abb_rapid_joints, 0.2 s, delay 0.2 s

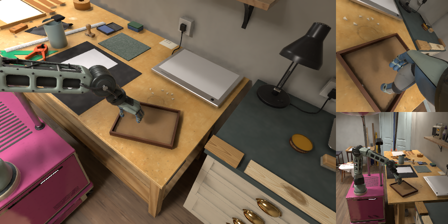R joints -15 15 46 100 -22 41 27, 628 427 959, -13 -4 -99, 71 69 -12, 46, tips 12 10 104, 18 68 105, 3 69 105, -10 69 102, -23 71 92. Camera 1025 67 1586, -35 57 -75, 79 61 9
MoveAbsJ [-14.8,14.9,45.5,100.0,-22.1,40.8,26.8], vmax, fine, tool0;
g_MoveTo 45.6;
Set_thumb [12.5,10.2,104.1];
Set_index [18.0,68.2,105.4];
Set_middle [3.4,68.7,105.0];
Set_ring [-10.4,69.0,101.8];
Set_little [-23.4,71.0,91.8];

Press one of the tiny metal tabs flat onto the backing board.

MoveAbsJ [-24.8,15.2,39.2,98.3,-29.3,50.6,47.5], vmax, fine, tool0;
g_MoveTo 46.3;
Set_thumb [12.5,10.0,104.1];
Set_index [18.0,69.2,105.4];
Set_middle [3.4,68.9,105.0];
Set_ring [-10.4,69.1,101.8];
Set_little [-23.3,71.2,91.8];
